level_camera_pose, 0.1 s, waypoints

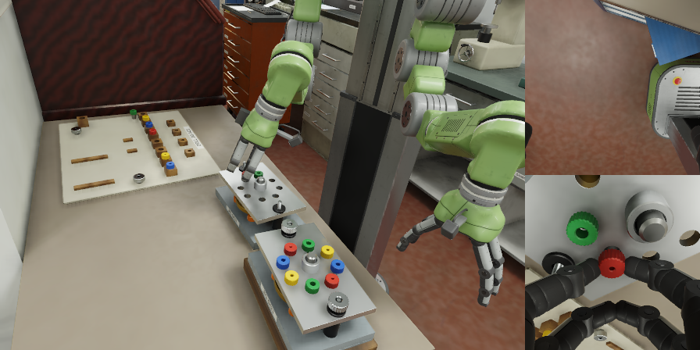R -23 422 687, -35 94 4, -11 0 -99, 15, tips 18 -15 146, 18 15 146, -18 7 143, -18 -4 142. L 351 447 449, 0 100 0, -64 0 77, 126, tips 18 74 147, 18 -74 147, -18 -74 147, -18 74 147. Base. Camera 520, 4 53 84, 100 -7 0
R494606422465594504489500401015t500500500i500500500m500500500r500500500 L588612362500600500436500577126t500500500i500500500m500500500r500500500 B500500500

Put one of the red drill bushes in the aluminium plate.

R494607422465594504489500401000t500508497i500488495m500493497r500506497
